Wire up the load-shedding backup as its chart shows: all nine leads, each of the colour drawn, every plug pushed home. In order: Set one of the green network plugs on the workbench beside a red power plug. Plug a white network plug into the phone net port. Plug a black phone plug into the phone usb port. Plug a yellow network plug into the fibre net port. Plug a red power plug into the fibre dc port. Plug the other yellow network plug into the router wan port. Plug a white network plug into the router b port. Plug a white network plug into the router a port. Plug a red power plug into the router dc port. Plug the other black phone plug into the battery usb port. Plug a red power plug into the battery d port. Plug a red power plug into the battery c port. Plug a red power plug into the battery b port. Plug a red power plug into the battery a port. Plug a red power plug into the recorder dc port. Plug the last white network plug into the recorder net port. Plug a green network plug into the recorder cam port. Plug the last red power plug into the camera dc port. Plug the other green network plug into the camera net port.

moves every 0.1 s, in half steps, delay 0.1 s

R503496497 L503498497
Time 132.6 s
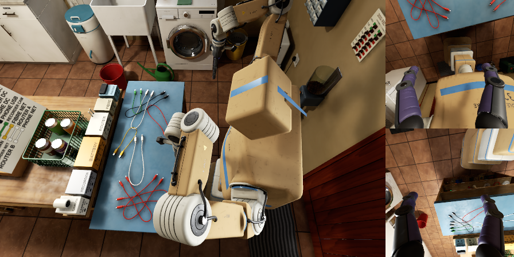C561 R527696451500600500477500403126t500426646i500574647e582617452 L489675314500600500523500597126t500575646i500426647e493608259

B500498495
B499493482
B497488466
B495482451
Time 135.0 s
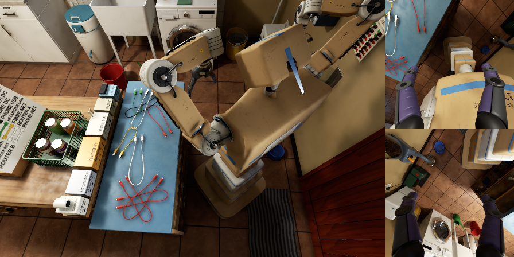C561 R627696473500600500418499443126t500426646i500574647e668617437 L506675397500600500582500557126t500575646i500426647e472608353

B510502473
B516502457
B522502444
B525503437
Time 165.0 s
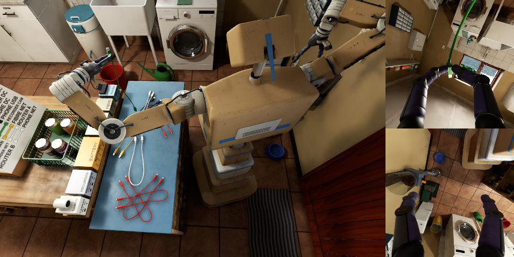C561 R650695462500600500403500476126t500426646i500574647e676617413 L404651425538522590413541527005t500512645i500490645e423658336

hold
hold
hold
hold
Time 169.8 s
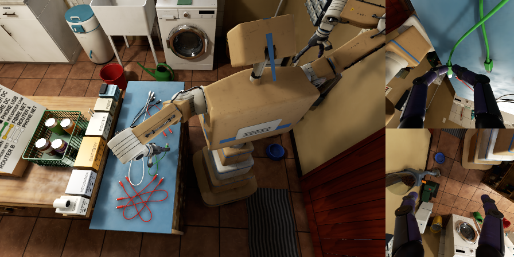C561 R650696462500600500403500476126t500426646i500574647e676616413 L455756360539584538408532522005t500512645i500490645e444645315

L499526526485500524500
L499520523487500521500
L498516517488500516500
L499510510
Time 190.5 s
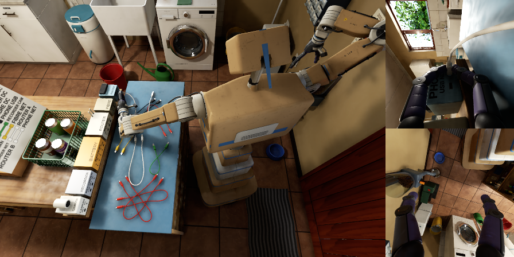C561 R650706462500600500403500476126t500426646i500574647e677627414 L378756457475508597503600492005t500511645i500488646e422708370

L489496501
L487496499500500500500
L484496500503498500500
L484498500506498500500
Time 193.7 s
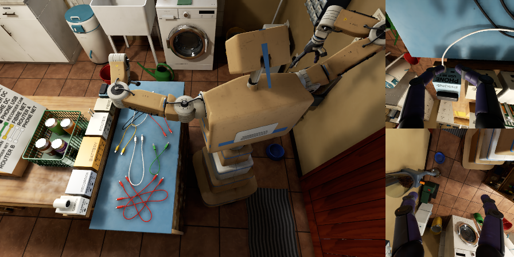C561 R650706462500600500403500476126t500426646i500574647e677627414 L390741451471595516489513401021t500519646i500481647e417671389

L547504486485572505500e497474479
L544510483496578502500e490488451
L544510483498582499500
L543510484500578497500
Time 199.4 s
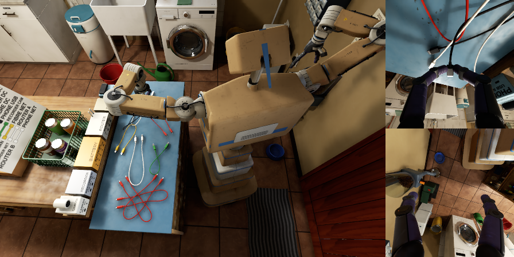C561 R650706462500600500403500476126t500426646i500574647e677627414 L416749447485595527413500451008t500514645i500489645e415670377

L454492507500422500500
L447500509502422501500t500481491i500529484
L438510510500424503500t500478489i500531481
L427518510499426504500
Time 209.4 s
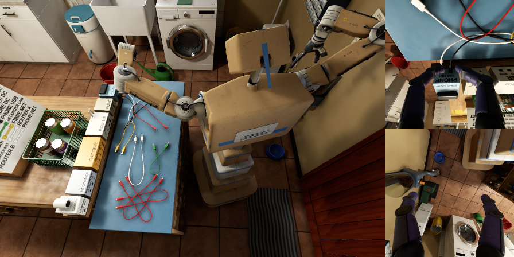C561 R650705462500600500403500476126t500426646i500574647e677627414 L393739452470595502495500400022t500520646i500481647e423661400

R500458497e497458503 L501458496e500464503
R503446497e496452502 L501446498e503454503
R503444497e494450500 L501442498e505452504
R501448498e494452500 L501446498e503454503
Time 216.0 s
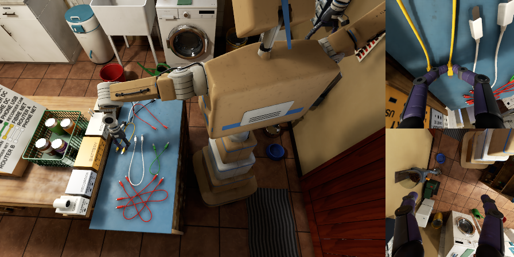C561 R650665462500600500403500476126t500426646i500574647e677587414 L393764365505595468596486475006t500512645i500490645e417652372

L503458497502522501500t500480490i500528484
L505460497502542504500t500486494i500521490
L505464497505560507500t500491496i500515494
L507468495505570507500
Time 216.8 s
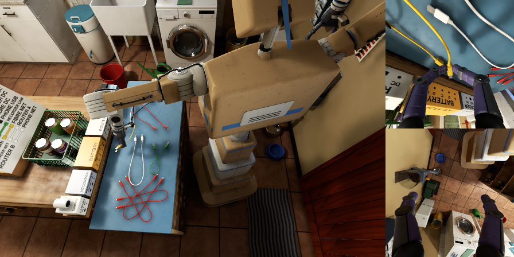C561 R650665462500600500403500476126t500426646i500574647e677587414 L393751365479596479558495419006t500512645i500489646e417639350

L504484495506540502500t500479489i500531481
L503488497504528501500t500478488i500533480
L501492498503516500500t500484492i500526486
L501496498t500490496i500517492
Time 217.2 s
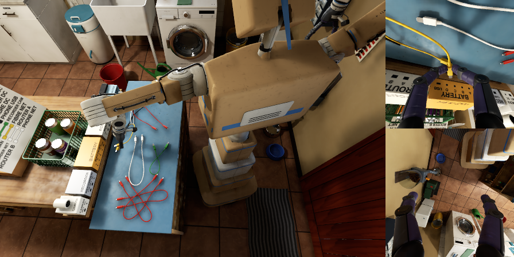C561 R650665462500600500403500476126t500426646i500574647e677587414 L393748365472596490530499405005t500511645i500489646e420635342

Lt500491497i500516493
hold
Lt500490496
Le502506491
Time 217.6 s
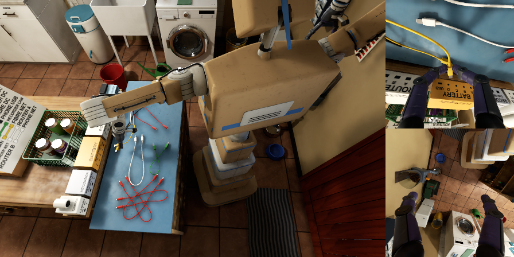C561 R650665462500600500403500476126t500426646i500574647e677587414 L393748365472596492528500404007t500513646i500489646e420634341

R503502497
R503506497e500508500 Le504506493
R503512497e500514500 L503496497e505508491
R503516497e500518500 Le506512487
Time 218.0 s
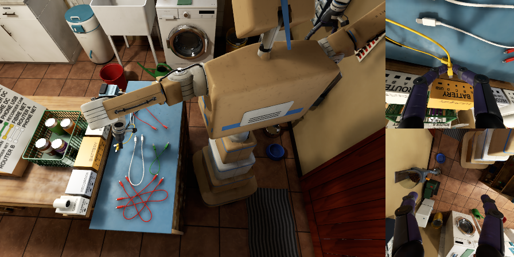C561 R650666462500600500403500476126t500426646i500574647e677587414 L393748365472596492528500404007t500512646i500489646e421635340

R503520497e500522500 Le508514485
R501526498e500528500 L501496498e509518484
R501532498e500534500 Le510522482
R503534497e498538499 Le512526481
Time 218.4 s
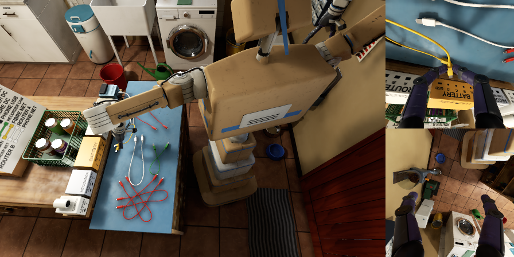C561 R650670462500600500403500476126t500426646i500574647e677592414 L393748365472596492528500404007t500512646i500489646e422638337

R503536497e498538499 L501496498e512528481
R504540498e500540500 Le512530481
R503540500e502540501 Le512528484
R501542498e502542501 Le509528487
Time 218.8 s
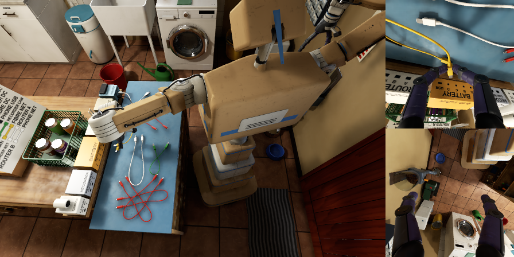C561 R650679462500600500403500476126t500426646i500574647e677601414 L393748365472596492528500404007t500512646i500489646e425644332

R501542498e502542501 Le509528487
R503542497e502544501 Le511530488
R503542497e500544500 Le509532489
R501538498e498542499 Lt500487494i500519491e509530489
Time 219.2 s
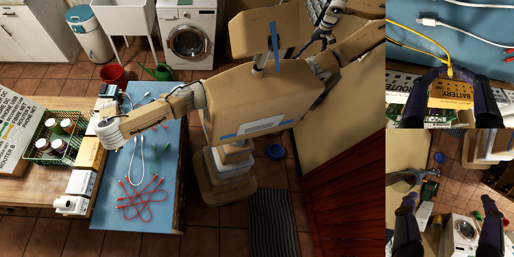C561 R650689462500600500403500476126t500426646i500574647e677610415 L393748365472596492528500404007t500512646i500489646e427650329

R501534498e498540499 Lt500485493i500522489e508532491
R501532498e498538499 Lt500487494i500521490e507530492
R501530498e498532499 L501500498t500489495i500517492e505526494
R503526500e498528499 Lt500491496i500516493e504522498
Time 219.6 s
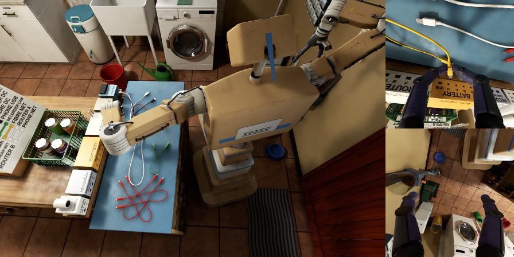C561 R650697462500600500403500476126t500426646i500574647e677618414 L393748365472596492528500404006t500512646i500489646e429657327

R504520498e500522500 Le503516497
R503516497e502518501 Le501514498
R501510498e502512501
R501506498e500508500
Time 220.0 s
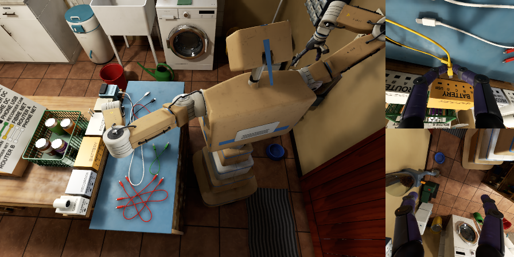C561 R650701462500600500403500476126t500426646i500574647e677623414 L393748365472596492528500404007t500512646i500489646e430660326

hold
hold
L502498501
L501498517507504501500e502490501
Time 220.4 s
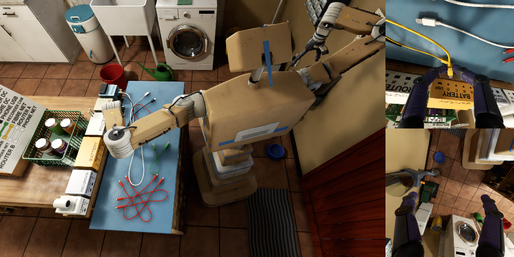C561 R650702462500600500403500476126t500426646i500574647e677624414 L393748365472596492528500404007t500512646i500489646e430661326

L501494535514508502500e505484497
L501490559527512502500t500488495i500518491
L500488582536518502500t500490495i500516492
L498488602544522501500t500488495i500518491
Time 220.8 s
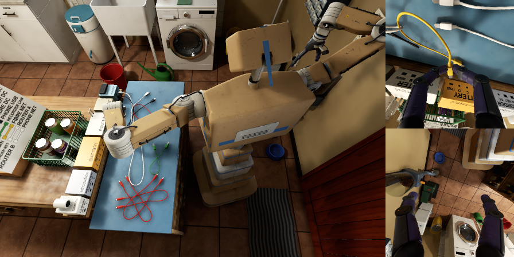C561 R650702462500600500403500476126t500426646i500574647e677624414 L393747375471595506522513403007t500512646i500489646e431660325

R501498498 L499490616552524501500t500486494i500522489
L498492621561520497500t500483492i500525486
L498496618568518496500t500481491i500528484e506558487
L496502616573514495500t500479489i500531481e504574490
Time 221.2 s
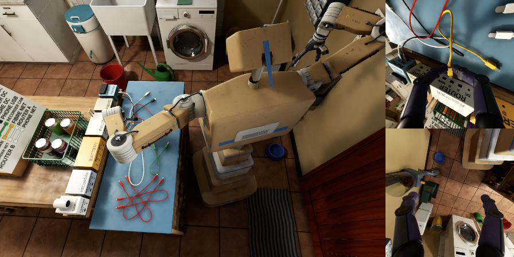C561 R650702462500600500403500476126t500426646i500574647e677624414 L392746400476586546508549413006t500512645i500490646e432666322

L495508615580510493500t500477487i500534478e499584504
L492516597579504492500e499602513
L484520579575502494500e506622524
L476524548562500496500t500478488e526640525
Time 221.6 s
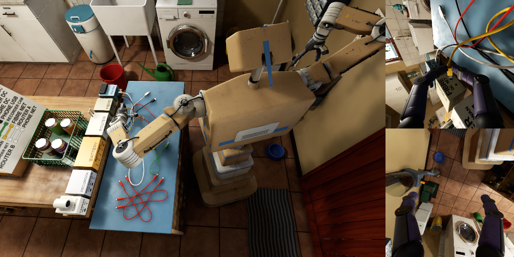C561 R650702462500600500403500476126t500426646i500574647e677624414 L391748424483550585508587450005t500511645i500490646e432682323

L472526523548498497500e549652529
L475528510538496496500e551636542
L478526507532496496500t500480490i500531481e537600551
L486518504523498499500t500486494i500523488e517556541
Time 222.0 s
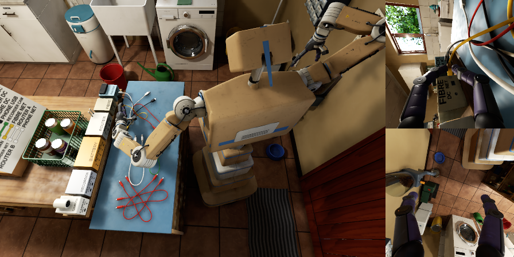C561 R650702462500600500403500476126t500426646i500574647e677624414 L384753430482519597510598482005t500511645i500490646e439712330

L494508500t500491497i500516493e507524519
hold
Lt500490496
hold
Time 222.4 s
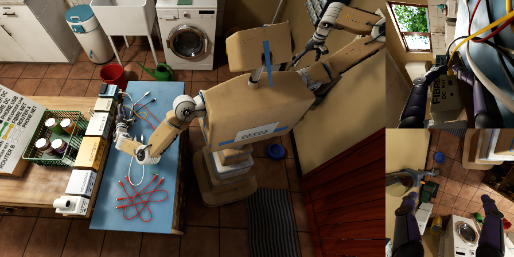C561 R650702462500600500403500476126t500426646i500574647e677624414 L383755430482512598511599490007t500513646i500490646e442719336

L500496497500494500500
L497496495500488500500
L497496492502486501500
L492496493503492503500
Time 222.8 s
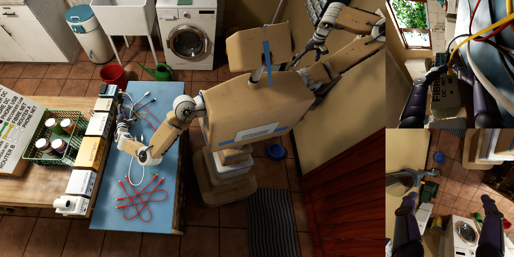C561 R650702462500600500403500476126t500426646i500574647e677624414 L382755430477513596511599490007t500513646i500490646e444720335

L491498498
L490500499502500504500
L490500499
L493498499
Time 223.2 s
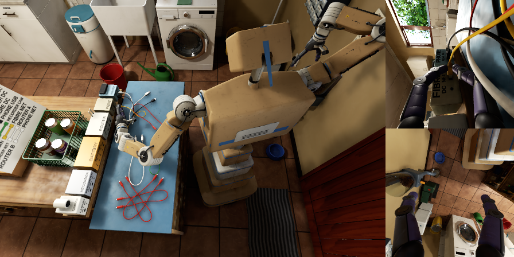C561 R650702462500600500403500476126t500426646i500574647e677624414 L380755429474511596509599492007t500513646i500490646e444721335

L494498500500500503500
L496498499502500504500
L496498499
L494500498500498503500
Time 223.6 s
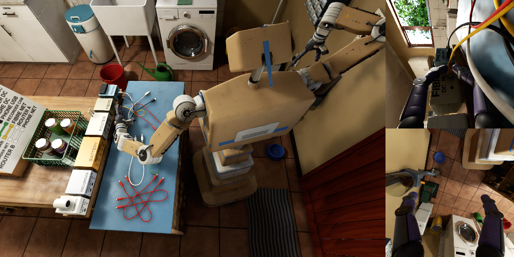C561 R650702462500600500403500476126t500426646i500574647e677624414 L378755430474509596508599492007t500513646i500490646e443721337

L496498499499500504500
L496498499496500505500
L494498500496500505500t500487494i500519490
L493498499500500503500t500484492i500523488
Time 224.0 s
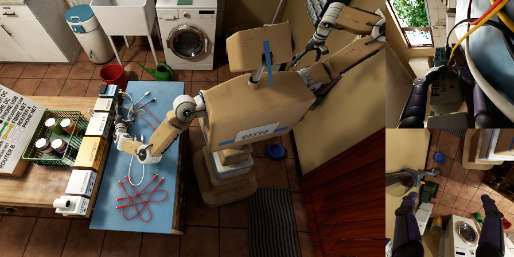C561 R650702462500600500403500476126t500426646i500574647e677624414 L378755430474510596505599491007t500513646i500490646e442721337

L492498501503498503500t500482491i500526486
L492498501504498501500t500480489i500529483
L492498501t500478488i500532480
L490498499499500502500t500477487i500533479
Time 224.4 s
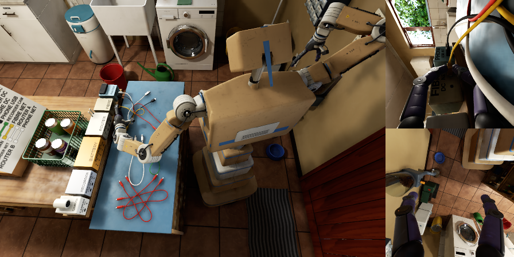C561 R650702462500600500403500476126t500426646i500574647e677624414 L377756430474508596504600492006t500512645i500490645e442722339

L490496499496500502500
L489496501494498500500
L486496501
L486496501500498500500
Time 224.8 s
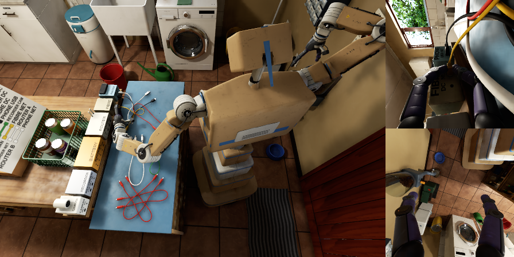C561 R651703462500600500403500476126t500426646i500574647e677624414 L376756430474511596503599490005t500512645i500490645e441721339

L484496500504500501500
L483498501506498500500
L483498501506498500500
hold
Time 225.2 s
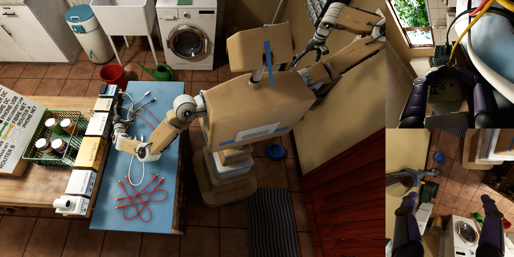C561 R651703462500600500403500476126t500426646i500574647e677624414 L375756430474508596504600492005t500512645i500490645e441722340

hold
L498498499497500500500
hold
hold
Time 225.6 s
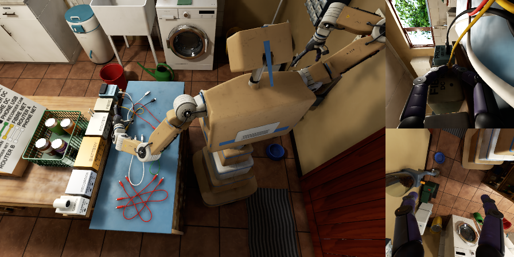C561 R650703462500600500403500476126t500426646i500574647e677624414 L375756430474509596503600492005t500512645i500490645e441722341

hold
L497496500500498500500
hold
L496496499
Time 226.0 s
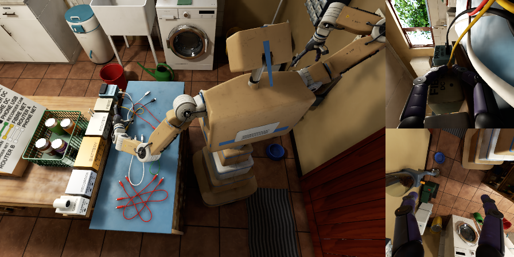C561 R650702462500600500403500476126t500426646i500574647e677624414 L375756430474509596503600492005t500512645i500490645e441722340

L493496499499498502500
hold
L493496499
L493496499498500499500t500486494i500521490
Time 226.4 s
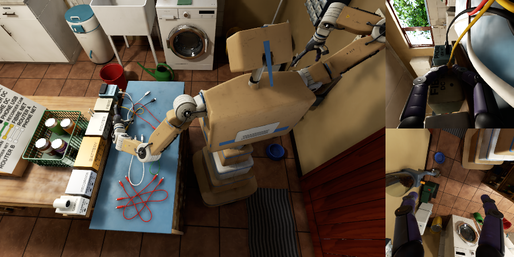C561 R650703462500600500403500476126t500426646i500574647e677624414 L375756430473509596503600491005t500512645i500490645e441722340

L496494499497500497500t500497499i500504499
L496494499494500495500t500502500i500498500
L497494497491500495500t500502500i500497500
L500492494488500495500
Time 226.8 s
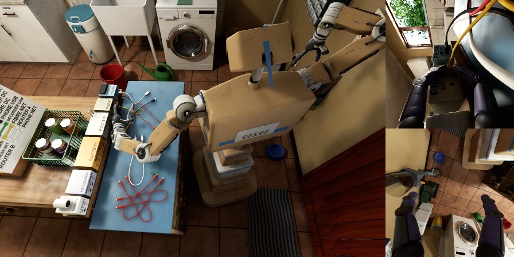C561 R650702462500600500403500476126t500426646i500574647e677624414 L375755430474513596506599488010t500515646i500489645e441721339

L503492487487500497500t500500499
L508488478483502498500
L514484472476502500500
L518480473469504502500t500501500i500498500
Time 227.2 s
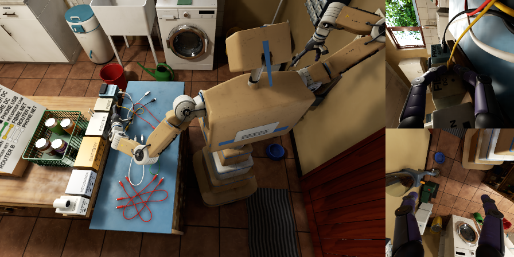C561 R650702462500600500403500476126t500426646i500574647e677624414 L375754427475525594507597476012t500515645i500487645e440717335

L516478482466504505500t500501501i500497501
L515474489467502508500t500502501i500497501
L515472492465502509500i500497501
L517470493460502510500
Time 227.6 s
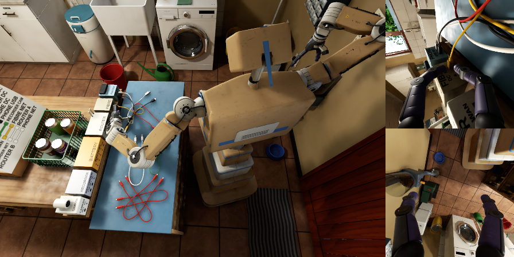C561 R650702462500600500403500476126t500426646i500574647e677624414 L379751423475546585503588454016t500517646i500485646e438707328

L517470496454502510500e468442504
L520470499450502509500t500501500i500499500
L523472504441502504500
L526472507432500502500t500501500i500498500
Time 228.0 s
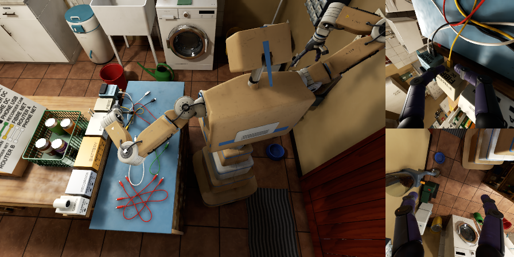C561 R650702462500600500403500476126t500426646i500574647e677624414 L382746422472570566497568426018t500518646i500483646e431694328

L528472511428500503500
L522476508435500504500
L513484503463498502500
L506492500487498499500
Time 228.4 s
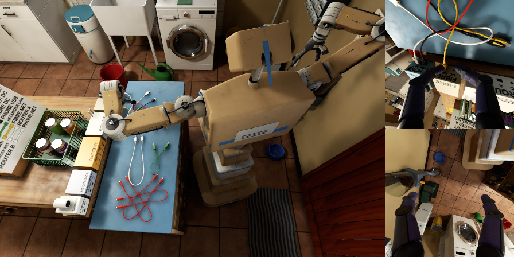C561 R650702462500600500403500476126t500426646i500574647e677624414 L387741423470591528495528404021t500519646i500481646e417677349

Re501500498 Le498486509
hold
hold
Re497498503 L502496501e499488502
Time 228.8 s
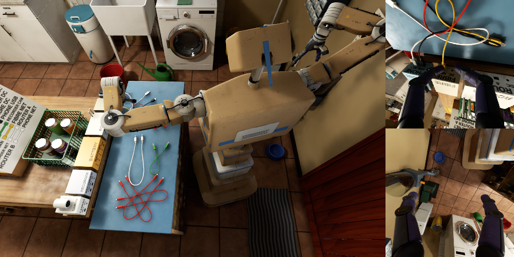C561 R650702462500600500403500476126t500426646i500574647e677625414 L387741423470592526496526404021t500519646i500481646e416674353

Le500488500
hold
Re500500500 Le500488500
hold
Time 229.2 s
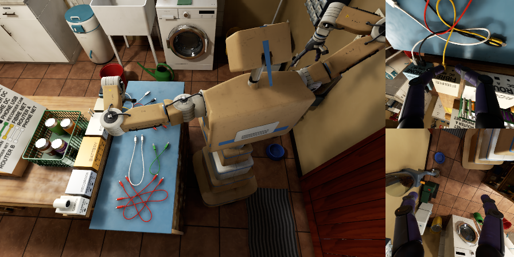C561 R650702462500600500403500476126t500426646i500574647e677624414 L387741423470592526496526404021t500519646i500481646e416672353

Re500500503 Le500488500
hold
Re499500504 Le502486501
hold
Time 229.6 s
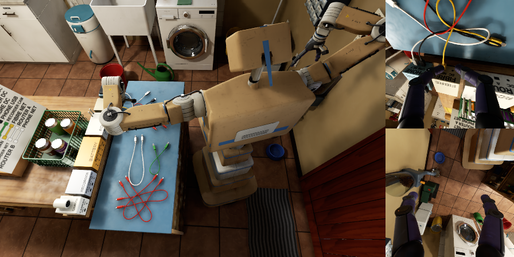C561 R650702462500600500403500476126t500426646i500574647e677624414 L387741423470592526496526404021t500519646i500481646e416670353

L503498497e503480503
Le502476504
Le502476504
Le503472503
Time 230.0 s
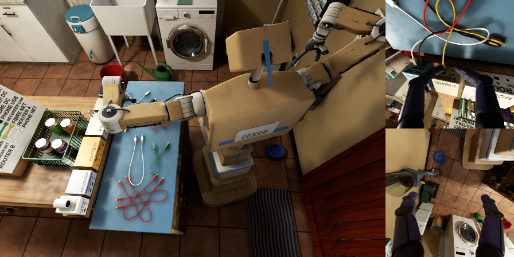C561 R650702462500600500403500476126t500426646i500574647e677624414 L387741423470592526496526403021t500519646i500481646e417666354

Le505464507
Le506456511
Le508450515
Le510446519
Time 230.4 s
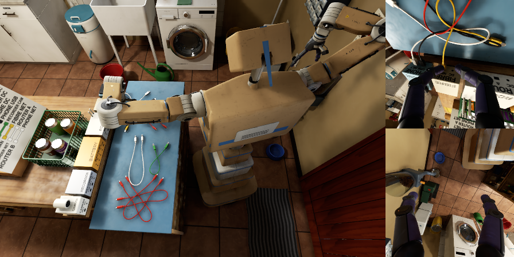C561 R650702462500600500403500476126t500426646i500574647e677625414 L387741423470592526496526403021t500519646i500481646e418658355

L504494498494500500500t500501500e511448533
L508488499477500501500e507458565
L513484503463500502500
L514488505465500501500
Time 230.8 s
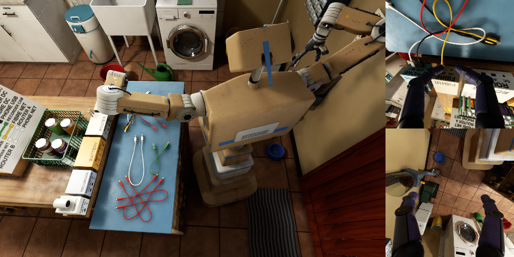C561 R650702462500600500403500476126t500426646i500574647e677625414 L388740423469594516496515401021t500519646i500481646e420648364

L514492502474500499500
L508494499489500501500
hold
L501498496500500500500
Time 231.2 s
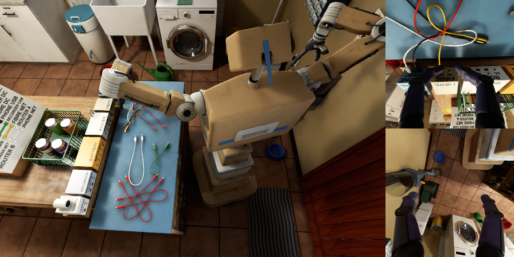C561 R650702462500600500403500476126t500426646i500574647e677625414 L390739423469595501496499400022t500520646i500481646e422643378

hold
Li500499500
Lt500509503i500491503
Lt500525505i500472505
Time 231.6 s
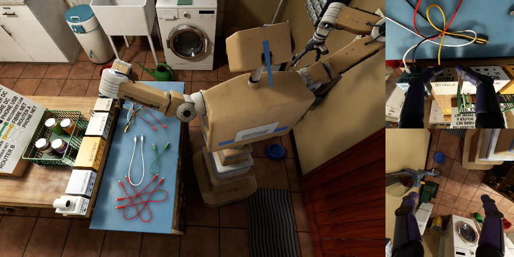C561 R650702462500600500403500476126t500426646i500574647e677625414 L390739423469595501496499400022t500520646i500481646e422643378

Lt500542503i500457503
Lt500545497i500455497
Lt500528496i500469495
Lt500515496
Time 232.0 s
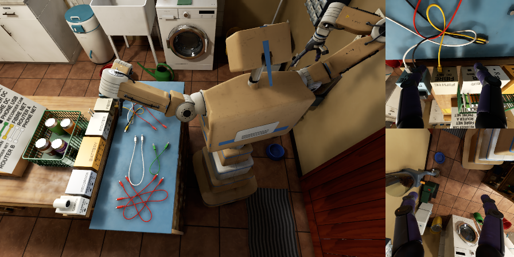C561 R650702462500600500403500476126t500426646i500574647e677625414 L390739423469595501496499400113t500566649i500436650e422643378

Lt500507498
hold
Lt500501499
L503496497500502500500t500492500i500506500
